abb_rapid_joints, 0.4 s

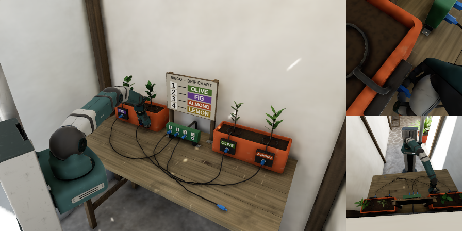R joints -37 80 42 44 116, 647 467 54, 4 71 -71, 28 -69 -67, 7, tips 18 31 107, 18 60 109, 6 46 62. Torso joints 739. Base. Camera -103 -739 847, 58 67 -46, 75 -66 -1
MoveAbsJ [-36.7,79.6,41.8,43.8,115.8], vmax, fine, tool0;
g_MoveTo 6.7;
Set_thumb [17.9,31.4,107.0];
Set_index [18.2,60.4,109.0];
Set_middle [6.5,45.7,62.4];
Set_torso [739.0];
Set_base [0.0,0.0,0.0];

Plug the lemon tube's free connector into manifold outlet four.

MoveAbsJ [-36.5,78.7,43.3,43.1,115.6], vmax, fine, tool0;
g_MoveTo 15.7;
Set_thumb [17.0,25.3,106.6];
Set_index [17.5,68.5,107.3];
Set_middle [6.5,43.6,72.9];
Set_base [0.2,0.0,0.0];
